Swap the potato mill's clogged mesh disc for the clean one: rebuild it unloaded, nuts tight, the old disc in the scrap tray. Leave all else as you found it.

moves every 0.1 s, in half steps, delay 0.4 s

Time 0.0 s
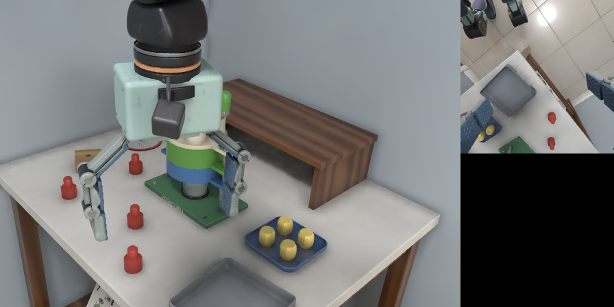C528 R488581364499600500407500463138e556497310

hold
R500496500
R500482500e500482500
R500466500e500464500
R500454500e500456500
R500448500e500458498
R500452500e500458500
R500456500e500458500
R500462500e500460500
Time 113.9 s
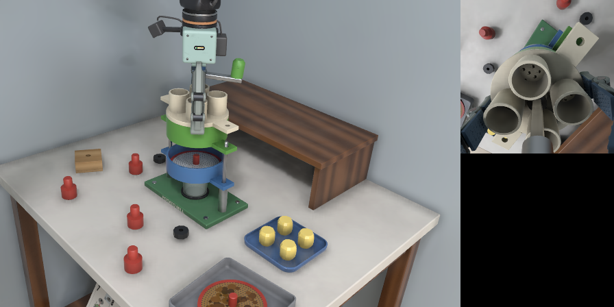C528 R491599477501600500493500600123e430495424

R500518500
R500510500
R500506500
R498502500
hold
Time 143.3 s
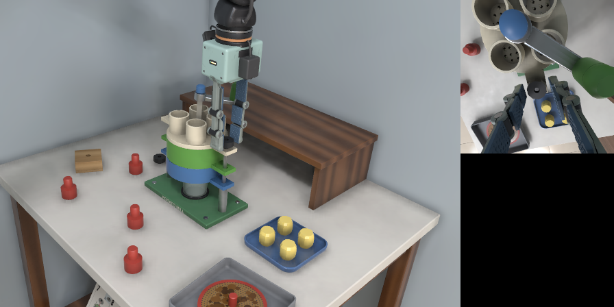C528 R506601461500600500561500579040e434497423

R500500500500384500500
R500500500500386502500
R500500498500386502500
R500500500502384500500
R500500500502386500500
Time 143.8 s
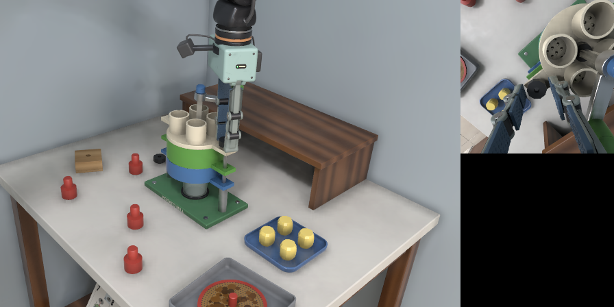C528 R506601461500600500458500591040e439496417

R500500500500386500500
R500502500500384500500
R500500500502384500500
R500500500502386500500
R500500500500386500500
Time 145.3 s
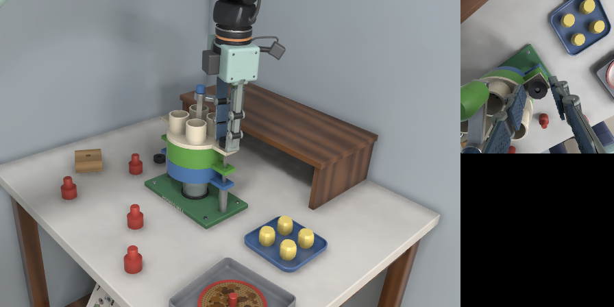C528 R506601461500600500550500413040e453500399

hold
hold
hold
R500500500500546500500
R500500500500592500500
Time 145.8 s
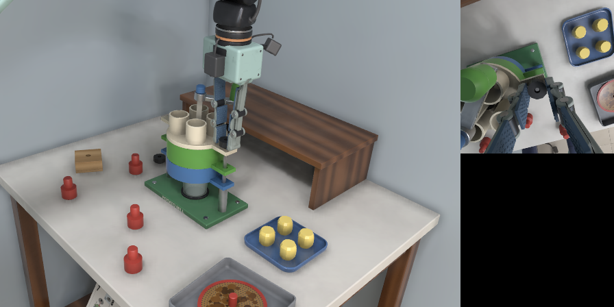C528 R506601461500600500566500425028e454501397

R500500500498610500500
R500500500498612500500
R500500500498612500500
R500500500498612500500
R500500500498610502500
R500500500498610502500
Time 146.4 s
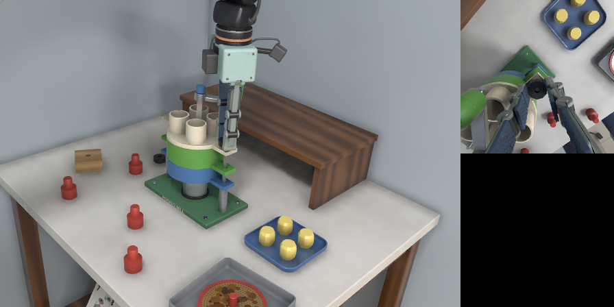C528 R506601461500600501517501402028e451499400

R500502502498610502500
R500502502498612502500
R500502502498610502500
R500502500498612502500
R502502500500612502500
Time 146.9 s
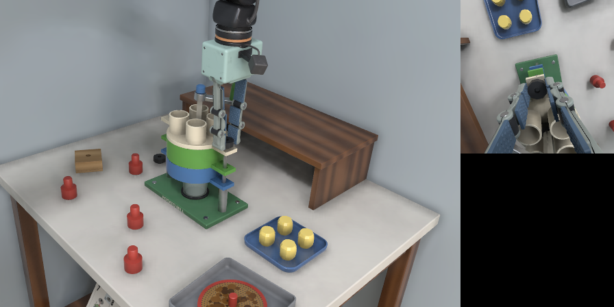C528 R506601461500600501424501435028e446497406

R502502500500614500500
R502502502500614500500
R502502502500612500500
R502502502500610500500
R502502500500612500500
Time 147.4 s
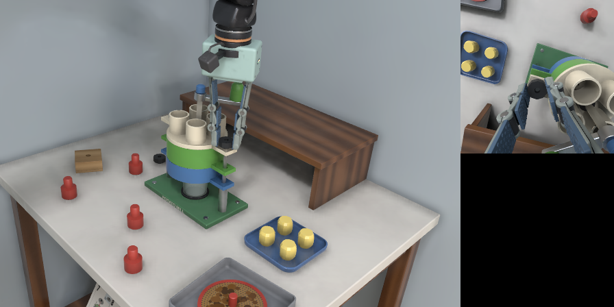C528 R506601461500600500406500534028e442496412

R502502500498612502500
R502502500498612502500
R502502500498614500500
R502502500498612500500
R502502500498610500500
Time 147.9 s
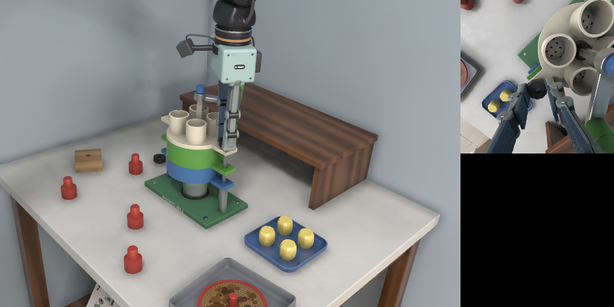C528 R506601461500600501483499598028e438496418

R502502500498610500500
R502502500498612500500
R502500500498614500500
R502500500498610502500
R502500500498602502500
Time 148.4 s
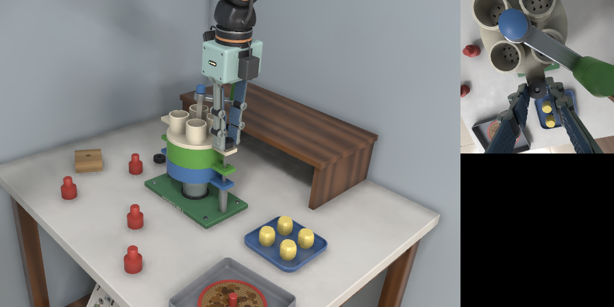C528 R506601461500600501583500556028e433498425

R502500500498566500500
hold
R502500500500504500500
hold
R502500500500498500512
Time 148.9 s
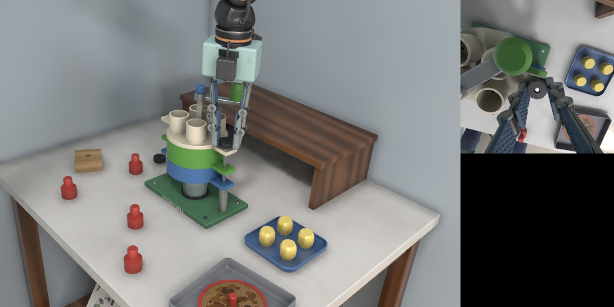C528 R506601461500600500595500468028e430500431

hold
hold
hold
hold
hold
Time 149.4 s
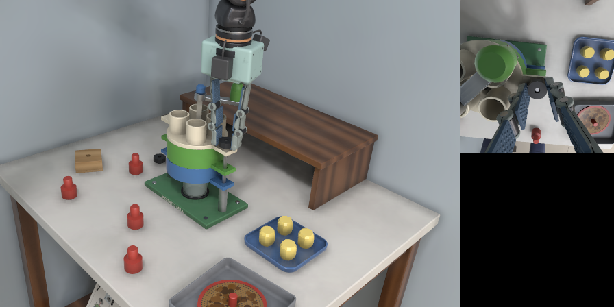C528 R506601461500600501591500458029e430500431

R500476500
R498446500500496500500
R483414503500472500500
R464402505500444500500
R430422510500430500500
R401458514500426502503
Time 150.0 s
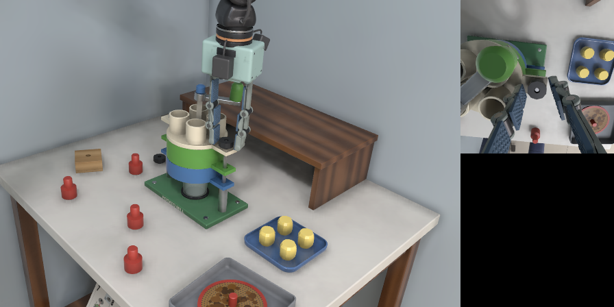C528 R506600461500600500591500459040e429500431

R385494521500426502500
R384518526500428500500
R391532542500428500500
R407536562498428502500
R437538587498428502500
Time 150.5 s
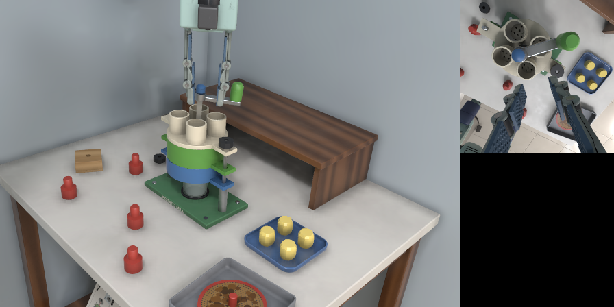C528 R489580464500600501599500514043e415486418

R465540605500428502500
R490542612502428502500
R509546612502428502500
R515562601502428500500
R516584587502426500500
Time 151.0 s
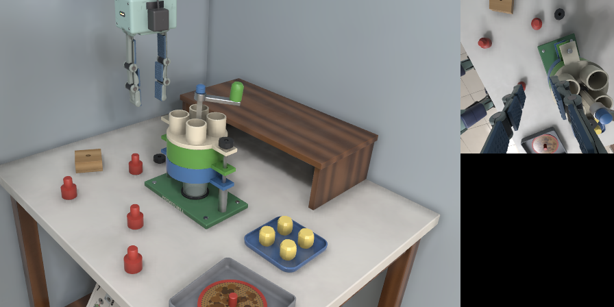C528 R466587478501600500573500569043e409485419

R513602564502428500500
R511612545504428501500
R506612528504432501500
R505604513502438498500
R503584507502454498500
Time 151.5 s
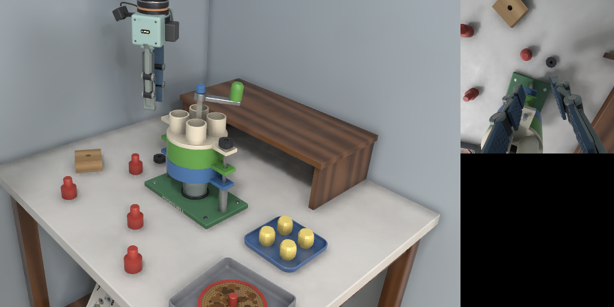C528 R466603506500600499512501599043e420501439

R502560500502472500500
R502530500502486500500
hold
R500500500
hold
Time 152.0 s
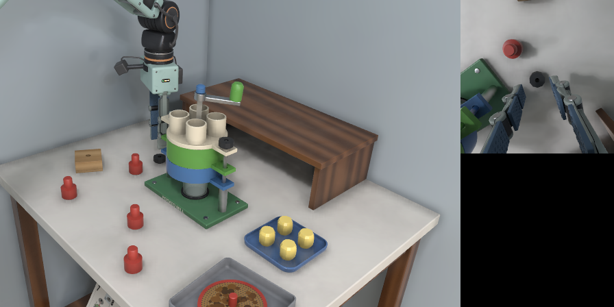C528 R467631513500600500455500589043e428517448

R500502500
R500512500
R500524498
R500530498
R500526498500500500472
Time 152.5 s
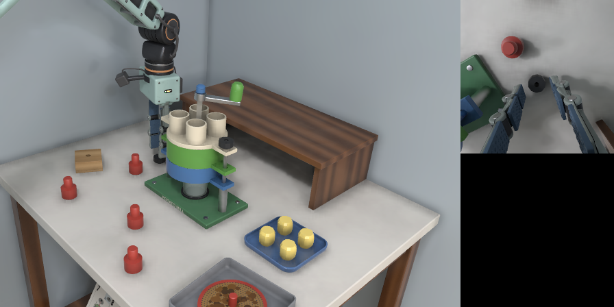C528 R467635513500600500449500586043e430519449

R500514500
R500504500
hold
hold
hold
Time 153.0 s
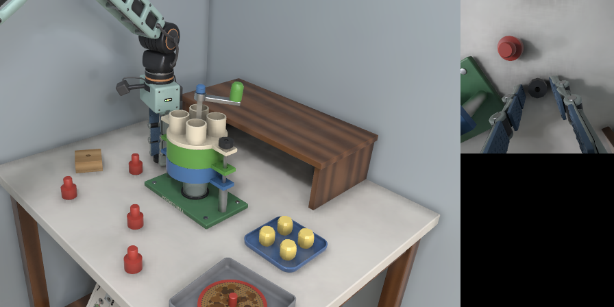C528 R468640513500600500450500586042e431522450

hold
hold
R500476500500466500500
R500450500500430500500
R500436498500406500500
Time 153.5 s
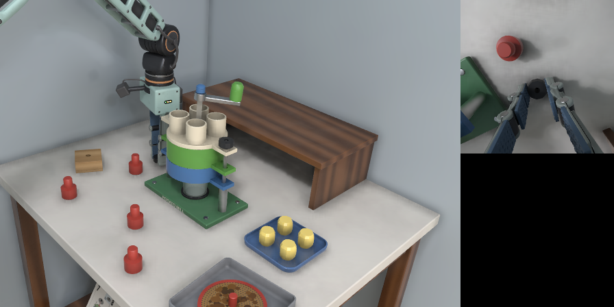C528 R468641513500600500450500586028e431522450

R501438496500396500500
R503438497500390500500
R503436495500388500500
R504436493500388502500
R502438492500390502500
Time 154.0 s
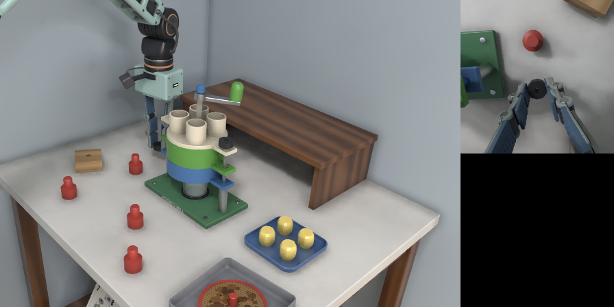C528 R468629512500600501408500539028e433515444

R504440491500390500500
R505438487500388500500
R508440481500390500500
R511444478500390500500
R512446472500388500500
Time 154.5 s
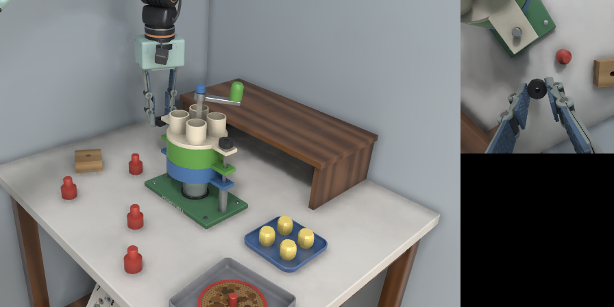C528 R468613511500600501414500449028e437510436

R514450464500388502500
R517460459500390502500
R520466455500390500500
R521480451500388500500
R518496455500394500500e530500453
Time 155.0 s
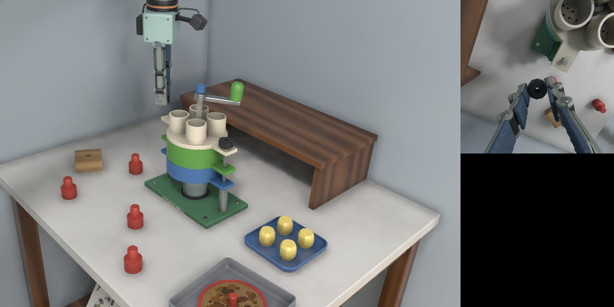C528 R471598504500600501501501400028e442504426

R512518474500436500500
R504528493
R500522500
R500508500498500500500
R500500500
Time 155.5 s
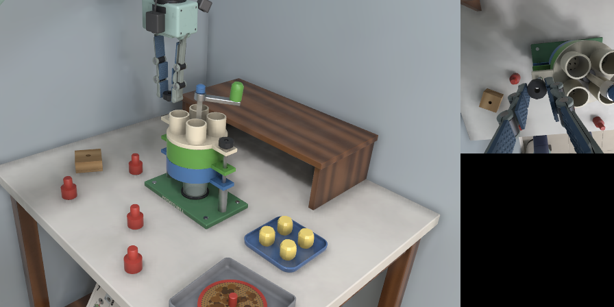C528 R476592492500600501584500445028e448501412

hold
R500502500
R500506500
R500512500
R500514500
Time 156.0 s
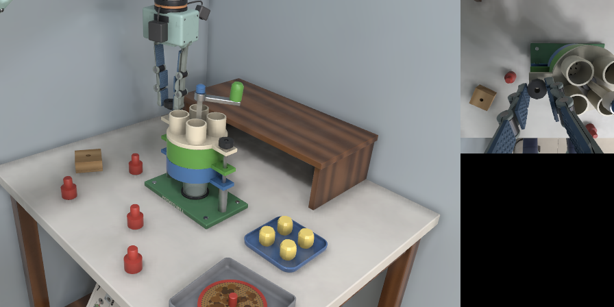C528 R476596492500600500586500449028e450502412

R500514500
R500514500
R500512500
R500508500
hold
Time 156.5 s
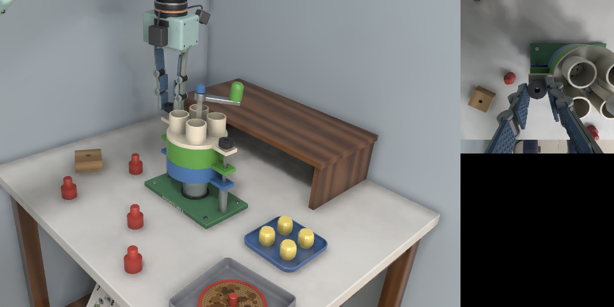C528 R476598492500600500586500449028e450503412

hold
R500504500500548500500
R500504500500596500500
R500504500500614500500
R500504500500618500500
R500504500500616500500
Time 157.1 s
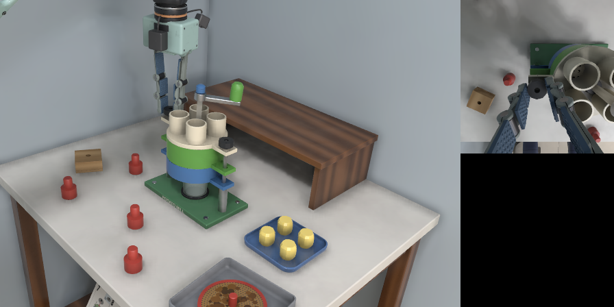C528 R476600492500600500586500449028e451504413

R500504500500618500500
R500504500498618500500
R500504500498616500500
R500504500500616500500
R500504500498618500500
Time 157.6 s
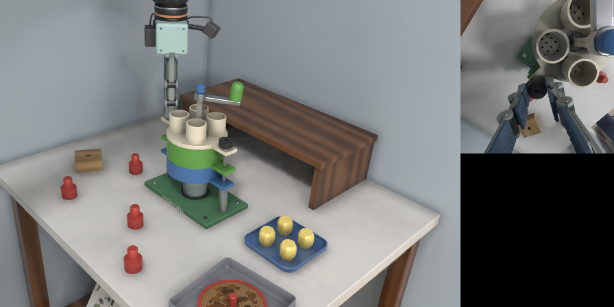C528 R476600492500600501493501400028e443499417

R500504500498620500500
R500504500500616500500
R500504500498616500500
R500504500498616500500
R500504500500618500500
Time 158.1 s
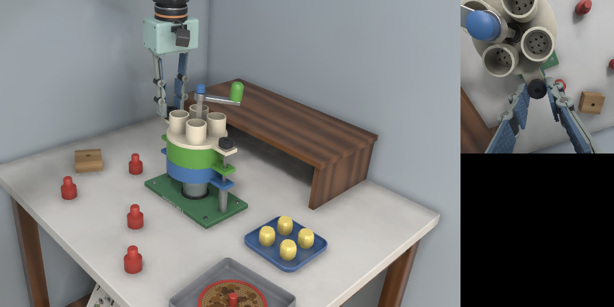C528 R476600492500600500414500450028e437498421

R500504500500618500500
R500504500498618500500
R500504500498618500500
R500504500498614500500
R500504500498616500500
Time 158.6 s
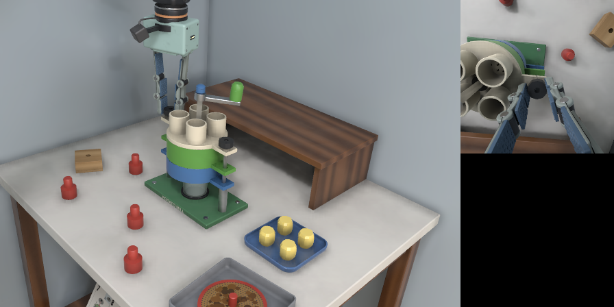C528 R476600492500600501421500561028e430496426

R500504500498618500500
R500502500498618500500
R500502500498616500500
R500502500498618500500
R500502500498616500500
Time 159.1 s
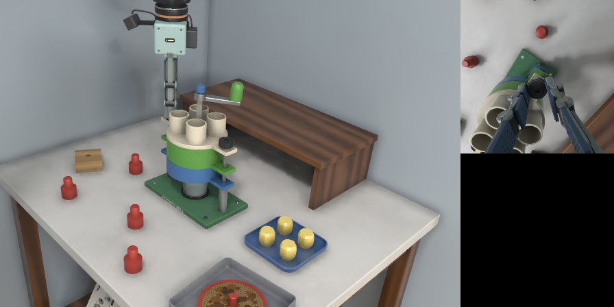C528 R476600492500600501506499600028e425496430

R500502500498614500500
R500502500498614502500
R500502500498614502500
R500502500498616500500
R500502500500610500500
